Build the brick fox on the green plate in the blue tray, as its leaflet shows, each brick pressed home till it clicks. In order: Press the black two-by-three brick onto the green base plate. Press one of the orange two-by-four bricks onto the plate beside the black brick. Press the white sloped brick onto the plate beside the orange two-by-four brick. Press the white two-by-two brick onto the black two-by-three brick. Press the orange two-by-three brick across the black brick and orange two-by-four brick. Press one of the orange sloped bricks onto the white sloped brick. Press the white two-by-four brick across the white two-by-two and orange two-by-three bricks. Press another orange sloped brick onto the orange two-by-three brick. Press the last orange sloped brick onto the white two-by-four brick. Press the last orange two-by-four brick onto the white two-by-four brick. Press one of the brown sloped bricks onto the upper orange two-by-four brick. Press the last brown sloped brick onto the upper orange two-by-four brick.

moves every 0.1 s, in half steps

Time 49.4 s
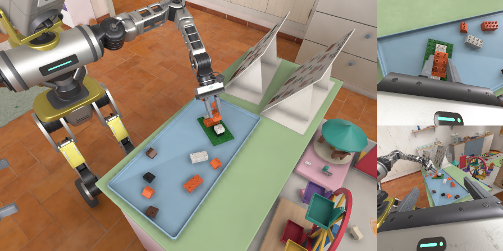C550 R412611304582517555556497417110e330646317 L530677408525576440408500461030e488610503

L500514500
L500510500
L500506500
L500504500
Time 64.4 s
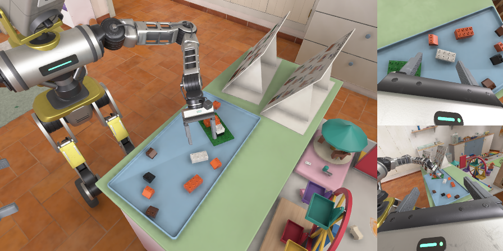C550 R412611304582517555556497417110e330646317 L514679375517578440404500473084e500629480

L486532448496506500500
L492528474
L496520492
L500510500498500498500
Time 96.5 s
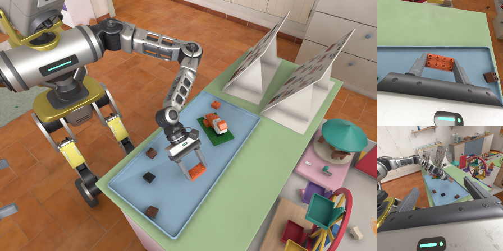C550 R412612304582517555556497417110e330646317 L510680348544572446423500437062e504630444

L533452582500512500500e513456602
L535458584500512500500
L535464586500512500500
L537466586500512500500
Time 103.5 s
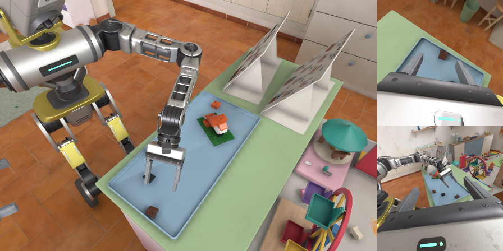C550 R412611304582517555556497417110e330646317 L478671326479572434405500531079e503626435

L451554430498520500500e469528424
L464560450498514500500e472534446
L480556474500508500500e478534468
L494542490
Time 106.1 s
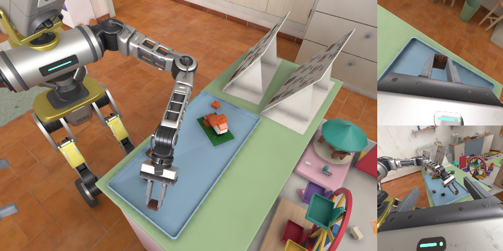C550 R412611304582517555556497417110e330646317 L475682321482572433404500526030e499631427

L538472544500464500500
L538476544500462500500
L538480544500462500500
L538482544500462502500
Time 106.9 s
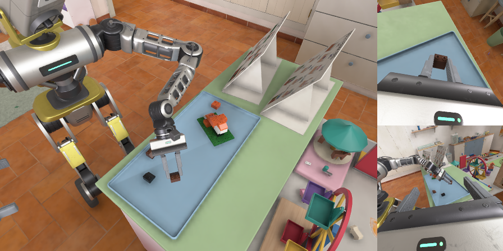C550 R412611304582517555556497417110e330646317 L491673340520571433404500471030e504629445

L538486546500462500500
L538486548502462500500
L536486548502462500500
L536486548500462500500
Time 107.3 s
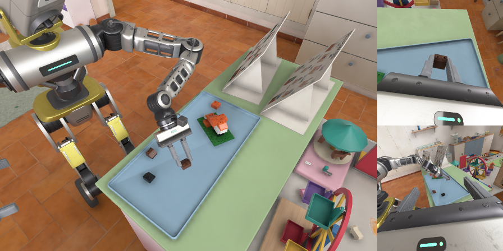C550 R412611304582517555556497417110e330646317 L500670350539572442417500445030e505628449

L536488548500462500500
L536488550500464500500
L536488550500464500500e502490514
L536490550500462500500
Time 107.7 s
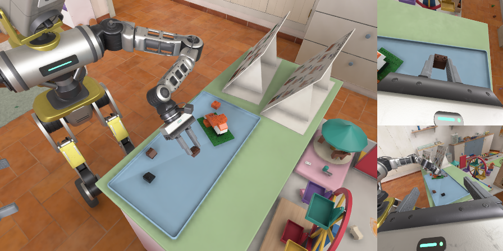C550 R412611304582517555556497417110e330646317 L508667361553571454435500424030e505627453

L536490550500462500500
L534488550500462500500
L534490550502462500500
L534490550502462500500
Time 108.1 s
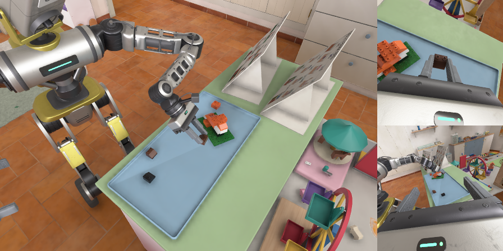C550 R412611304582517555556497417110e330646317 L516665372564572471459500409030e506627455

L534490552500462500500
L534492552500464500500
L532492550500464500500
L532494552500462500500
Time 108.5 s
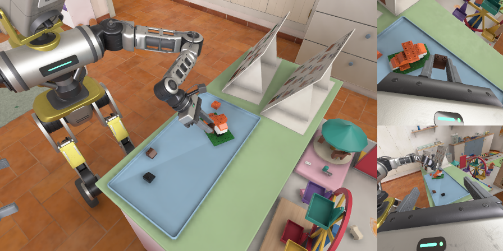C550 R412611304582517555556497417110e330646317 L523663383569572490486500401030e506626458

L532494552500462500500e500492506
L532494552500462500500e500492506
L530496550500462500500e502482508
L530498552500462500500e502480508
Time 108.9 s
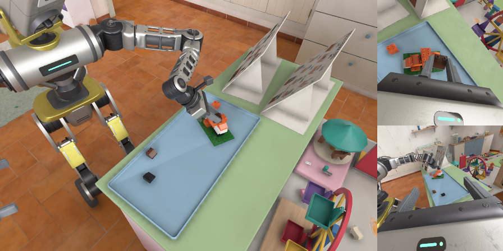C550 R412611304582517555556497417110e330646317 L530662394569572510515499401030e506624460

L530500552500464500500e502476510
L526506546502468500500e502482506
L520512534500474500500
L512518522500482500500
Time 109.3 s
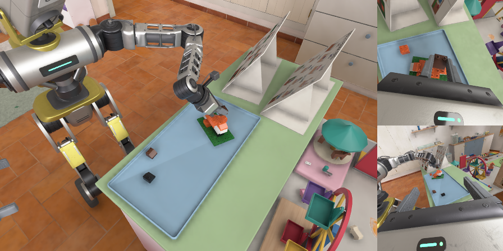C550 R412612304582517555556497417110e330646317 L536663404564572526538500408030e506621461

L504520510
L500518502
L500514498
L500510498
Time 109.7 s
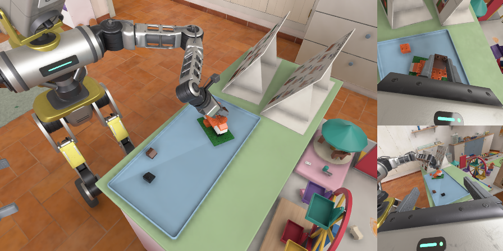C550 R412611304582517555556497417110e330646317 L536667405564572529541500409030e506622461

L500506500
L500504500
L500504500
hold
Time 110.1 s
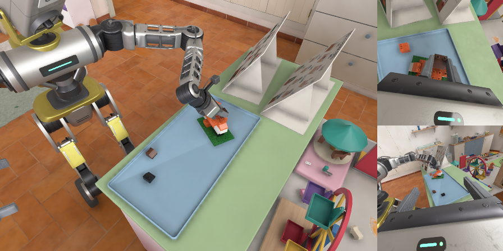C550 R412611304582517555556497417110e330646317 L536668405564572529541500409030e506622461

hold
L500500500
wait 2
L500506500
L500510500
L500510500
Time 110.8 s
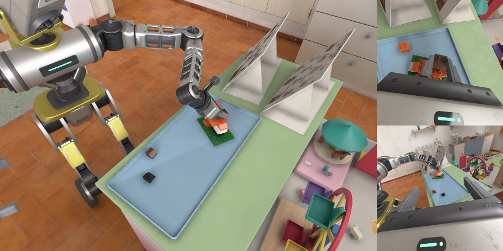C550 R412611304582517555556497417110e330646317 L536669405564572529541500409030e506623461

L500506500
L500506500
L500508500500500502500
L500514502
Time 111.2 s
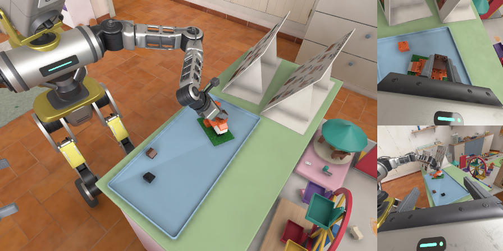C550 R412611304582517555556497417110e330646317 L536670405563572529541500409030e506623461

L500522504500500504500
L498532504502502506500
L498536506502502508500
L498536506
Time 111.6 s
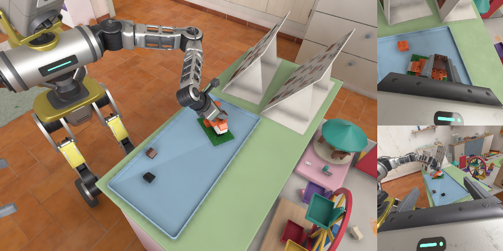C550 R411611304582516555556497417110e330646317 L537671405563572529541500409030e506624461

hold
L498522504500502504500
L500510502500500502500
L500506502
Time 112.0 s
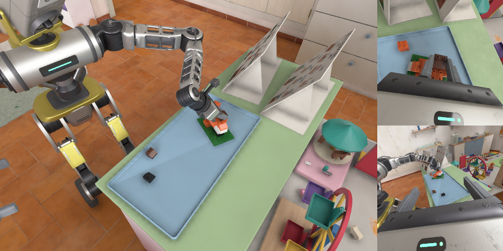C550 R412612304582517555556497417110e330646317 L536671405563572529541500409030e506624461

hold
hold
L500500500500500500500
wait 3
L500500500500500500522
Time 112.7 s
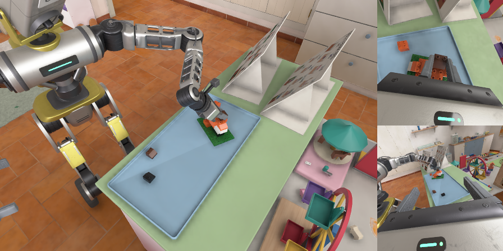C550 R412611304582517555556497417110e330646317 L536671405563572529541500409033e506624461

hold
hold
hold
L498490498
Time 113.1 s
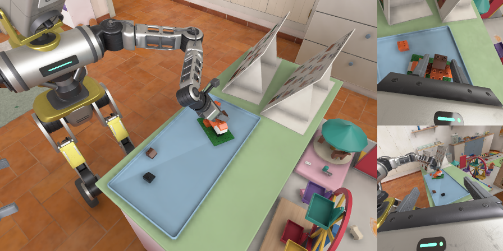C550 R412611304582517555556497417110e330646317 L536671405563572529541500409052e506624461

L492464496500504500500
L476452488500512500500
L450466476500522502500
L430488465498532502500e502486492
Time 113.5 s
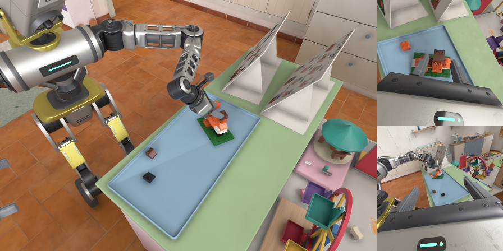C550 R412611304582517555556497417110e330646317 L529663401566573520530500405052e506622461

L420502461498536502500e502486484
L418510461500536502500
L420516461500536504500e500500470
L420518461500536504500e502492468
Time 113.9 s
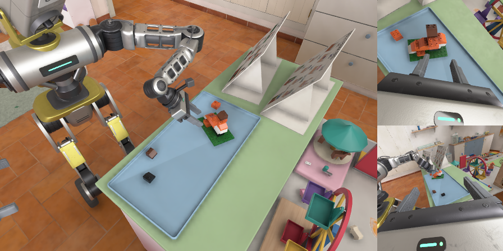C550 R412611304582517555556497417110e330646317 L511666393568574502503500400052e506620457

L418518461500536504500e500496460
L418522461500536502500e500492454
L418524461500536502500e498492448
L418524461500536502500
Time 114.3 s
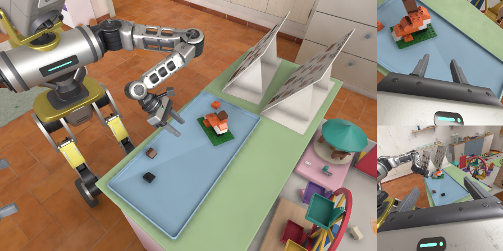C550 R412611304582517555556497417110e330646317 L493670384565575483476500403052e506619447

L416528461502536504500e492510442
L416534461502536504500e487500434
L416538461500536502500e483506432
L424540465500532502500
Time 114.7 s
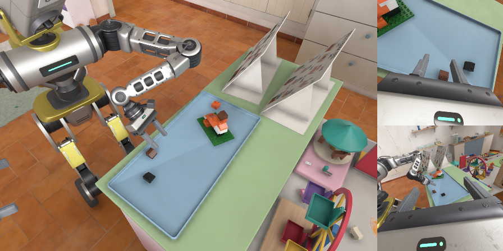C550 R412612304582517555556497417110e330646317 L474678376557576468451500413052e503620433

L442542474502524502500
L464538484502516502500
L484530494
L498516498
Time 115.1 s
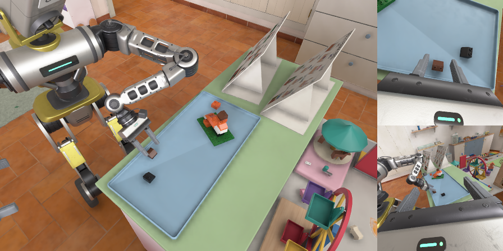C550 R412611304582517555556497417110e330646317 L468685373553577463442500418052e501625426

L502508500
hold
hold
hold
L498516502
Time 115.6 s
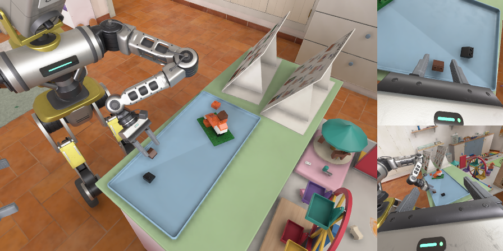C550 R412611304582517555556497417110e330646317 L468686373553577463443500418052e501626427

L498532502
L498532502
L498522500
L500512500498500500500
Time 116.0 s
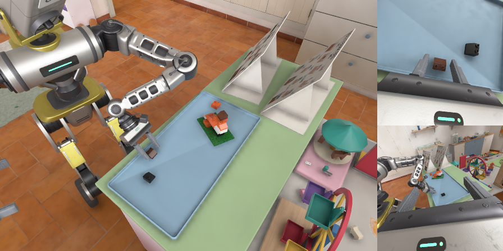C550 R412611304582517555556497417110e330646317 L468691373553577463443500418052e500629426

L500504500
hold
hold
L500500500500500500460
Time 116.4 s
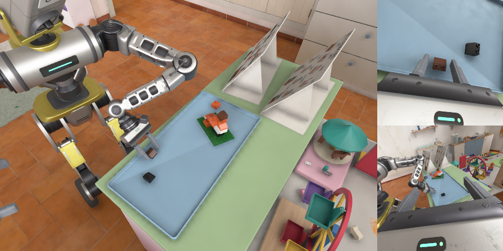C550 R412611304582517555556497417110e330646317 L468692373553576463443500418052e500630427

L500500500500500500460
L500500500500500500460
L500500500500500500490
L502484500500500500490e502484498
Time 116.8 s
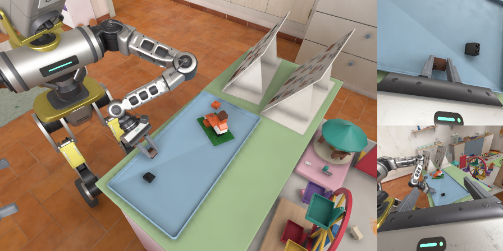C550 R412611304582517555556497417110e330646317 L468692373553576463443500418030e500630427

L506456502500498500490
L524436510500490500500
L550434524500476500500
L570440531500466500500
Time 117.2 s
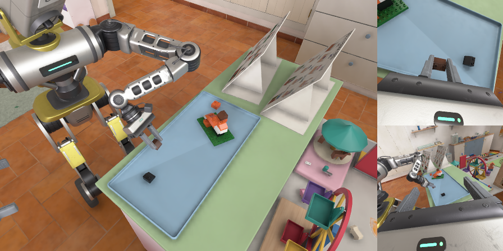C550 R412611304582517555556497417110e330646317 L475679377556577469453499412030e503623431

L576448535500464500500
L576456535502464500500e514466552
L576462535502464500500
L576464535500464500500
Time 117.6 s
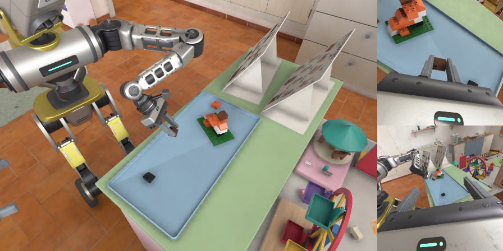C550 R412611304582517555556497417110e330646317 L492669384562577486478500402030e506616443

L576466535500464500500
L576468535500462498500
L574470535500462498500
L574474535500464500500
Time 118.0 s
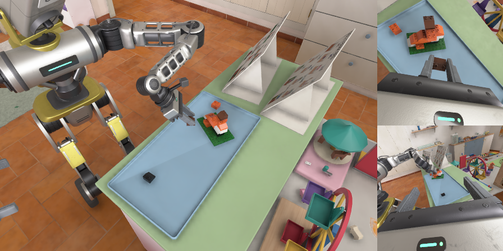C550 R412612304582517555556497417110e330646317 L508663392564577504506500400030e507613452

L574476535500464500500
L572480535500464500500e498488522
L572484535500464498500e498486516
L564494531500470498500e498496510
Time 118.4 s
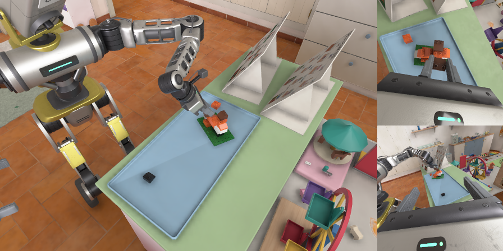C550 R412612304582517555556497417110e330646317 L524659399561577520533499405030e507611458

L548508524500476500500
L530516514500484500500
L512520506
L502518500
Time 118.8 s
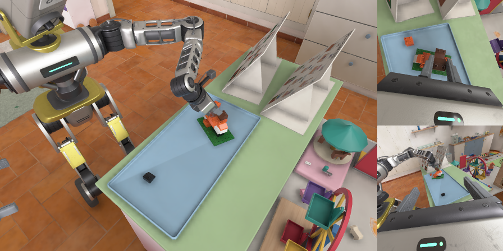C550 R412611304582517555556497417110e330646317 L530662402558577526542500409030e507612459

L498514500
L498510500
L500506500
L500504500
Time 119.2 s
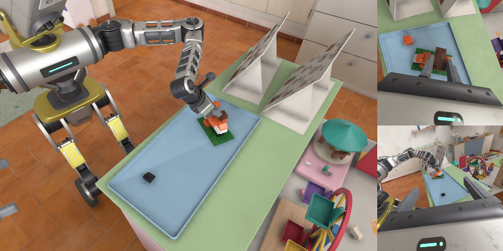C550 R412611304582517555556497417110e330646317 L530664402559577526541499409030e507613459

L500504500
hold
hold
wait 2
L500514500
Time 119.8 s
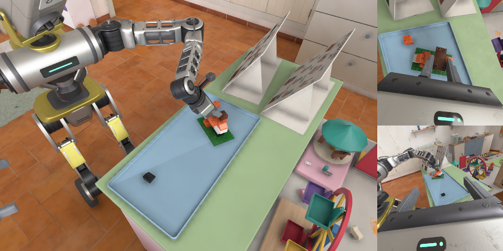C550 R412611304582517555556497417110e330647317 L530664402559577526541499409030e507614459

L502526500502500500500
L504526502
L504516502
L502510502
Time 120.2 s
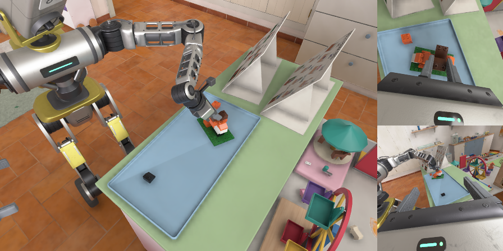C550 R412611304582517555556497417110e330647317 L530669402559576527541500409030e507615458

L502508500
L500508500
L500508500
L500514502500500502500
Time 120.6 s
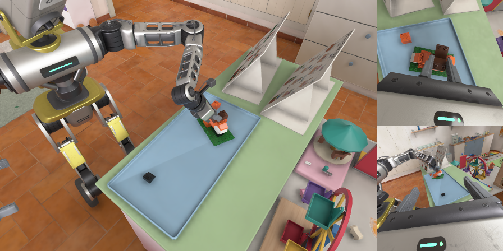C550 R412611304582517555556497417110e330646317 L530670402559576527541500409030e507616458

L498522504500500504500
L498532506502500506500
L498536506502500508500
L498538508
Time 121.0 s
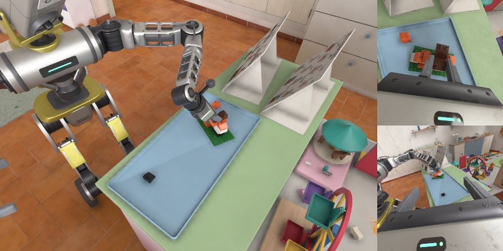C550 R411611304582516555556497417110e330646317 L530671402559576527541500409030e507616458

L498536506
L500522504502500506500
L500510502500500504500
L500506502
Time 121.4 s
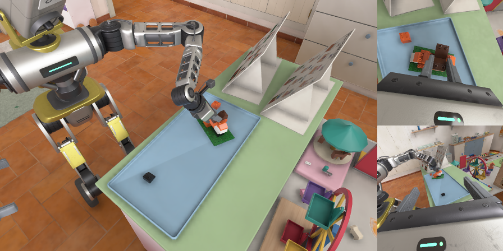C550 R412612304582517555556497417110e330647317 L530671402559576527541500409030e507616458

L500506502500500502500
hold
hold
L500500500500500500500
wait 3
L500500500500500500540
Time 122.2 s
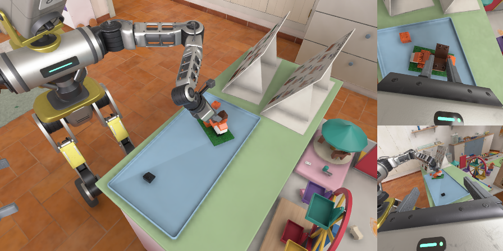C550 R412611304582517555556497417110e330646317 L530671402559576526541500409030e507616458

hold
hold
hold
hold
L500496500
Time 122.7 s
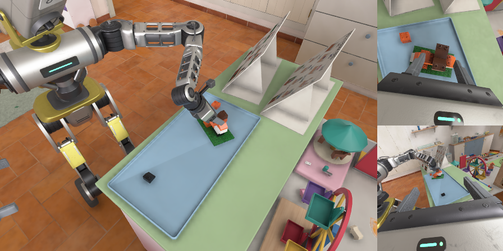C550 R412611304582517555556497417110e330646317 L530671402559576526541500409070e507616458

L498484500
L494464500
L480448500
L454440500e500474500
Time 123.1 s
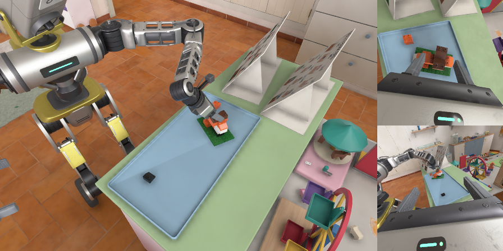C550 R412611304582517555556497417110e330646317 L528664402559576526541500409070e507614459

L432440503e498454488
L422444503e496440482
L418444505e492434476
L418444503e488426472
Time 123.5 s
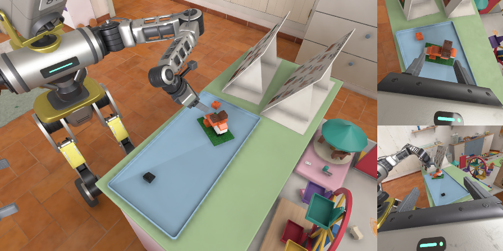C550 R412611304582517555556497417110e330647317 L512652403559576526541499409070e506603456

L426448505e484428474
L442456502e484440480
L462468502e486456488
L482484500
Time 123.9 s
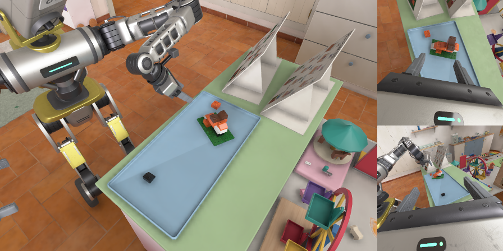C550 R412612304582517555556497417110e330647317 L500642404559576526541499409070e502590451

L496496500
hold
hold
hold
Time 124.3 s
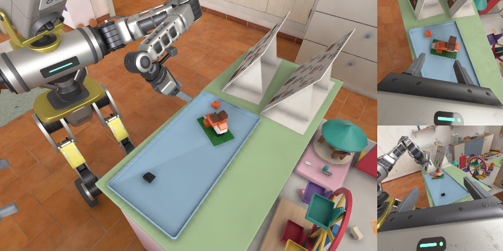C550 R412611304582517555556497417110e330647317 L499641404559576527541500409070e502589451

hold
hold
hold
hold
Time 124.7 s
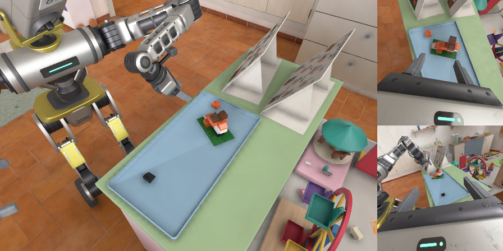C550 R412611304582517555556497417110e330647317 L499641404559576527541500409070e502589451

hold
hold
hold
hold
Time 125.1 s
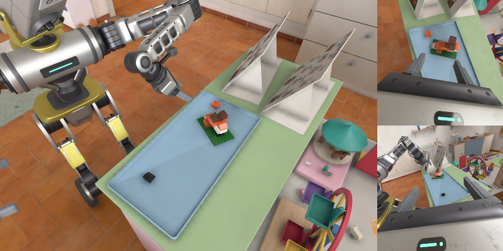C550 R412611304582517555556497417110e330647317 L499641404559576527541500409070e502589451

done
